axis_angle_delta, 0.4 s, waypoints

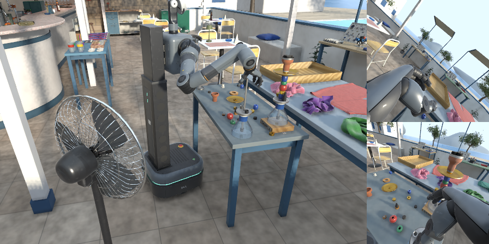R 231 -570 1023, -2 41 -91, 100 -2 -3, 96, tips 16 -12 122, 29 106 124, 6 107 125, -18 106 121. L 477 374 1112, 42 -89 -17, -90 -43 0, 36, tips 17 -20 124, 26 -73 125, 6 -73 124, -13 -40 67. Base. Camera -741 -1641 1492, 41 79 -45, 88 -47 -1

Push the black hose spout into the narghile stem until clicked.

right position: 5.5 6.5 0.6; rotation: 0.07 -0.02 1.00 7.2; thumb: 0.0 0.0 0.0; index: 0.0 0.0 0.0; middle: 0.0 0.0 0.0; ring: 0.0 0.0 0.0
left position: 0.1 -0.1 0.0; gripper: 3.6; thumb: 0.0 0.0 0.0; index: 0.0 0.0 0.0; middle: 0.0 0.0 0.0; ring: 0.0 0.0 -0.1
base: 0.0 0.0 0.0
